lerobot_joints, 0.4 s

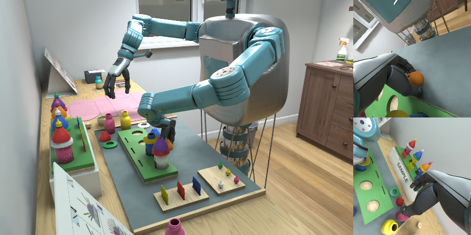R joints 108 28 -102 100 68 -55 52, 543 -40 205, 0 0 -100, 87 50 0, 62, tips 15 8 125, 21 85 125, 4 85 125. L joints 80 34 -98 85 116 -70 -95, 412 127 24, 0 0 -100, 70 71 0, 43, tips 15 -16 124, 21 -75 126, 4 -74 125. Torso joints 298. Base. Camera 753 1012 520, -37 -85 -37, -92 40 -1
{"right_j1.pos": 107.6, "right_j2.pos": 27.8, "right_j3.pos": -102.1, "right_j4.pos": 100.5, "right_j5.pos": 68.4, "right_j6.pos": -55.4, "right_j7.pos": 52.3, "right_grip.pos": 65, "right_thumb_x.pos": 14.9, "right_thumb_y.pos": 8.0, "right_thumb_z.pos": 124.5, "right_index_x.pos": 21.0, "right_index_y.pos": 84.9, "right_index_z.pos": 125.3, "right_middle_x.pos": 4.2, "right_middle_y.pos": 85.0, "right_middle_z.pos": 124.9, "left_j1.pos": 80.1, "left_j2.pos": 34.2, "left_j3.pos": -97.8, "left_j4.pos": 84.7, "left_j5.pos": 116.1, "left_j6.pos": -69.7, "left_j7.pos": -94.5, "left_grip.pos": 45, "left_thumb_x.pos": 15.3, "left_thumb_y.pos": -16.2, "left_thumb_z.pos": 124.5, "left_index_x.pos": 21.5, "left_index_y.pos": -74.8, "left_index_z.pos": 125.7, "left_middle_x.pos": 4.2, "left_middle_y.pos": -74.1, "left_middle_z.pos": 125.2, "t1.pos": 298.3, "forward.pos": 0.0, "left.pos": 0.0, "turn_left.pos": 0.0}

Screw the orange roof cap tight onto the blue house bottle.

{"right_j1.pos": 106.4, "right_j2.pos": 27.6, "right_j3.pos": -101.6, "right_j4.pos": 100.2, "right_j5.pos": 68.1, "right_j6.pos": -54.7, "right_j7.pos": 54.7, "right_grip.pos": 65, "right_thumb_x.pos": 14.8, "right_thumb_y.pos": 8.1, "right_thumb_z.pos": 124.5, "right_index_x.pos": 21.0, "right_index_y.pos": 85.3, "right_index_z.pos": 125.2, "right_middle_x.pos": 4.3, "right_middle_y.pos": 85.0, "right_middle_z.pos": 124.9, "left_j1.pos": 81.5, "left_j2.pos": 35.2, "left_j3.pos": -97.1, "left_j4.pos": 86.8, "left_j5.pos": 116.3, "left_j6.pos": -70.8, "left_j7.pos": -93.0, "left_grip.pos": 26, "left_thumb_x.pos": 18.2, "left_thumb_y.pos": -48.8, "left_thumb_z.pos": 115.4, "left_index_x.pos": 20.5, "left_index_y.pos": -53.8, "left_index_z.pos": 120.7, "left_middle_x.pos": 4.7, "left_middle_y.pos": -61.7, "left_middle_z.pos": 121.8, "t1.pos": 298.2, "forward.pos": 0.0, "left.pos": 0.0, "turn_left.pos": 0.0}
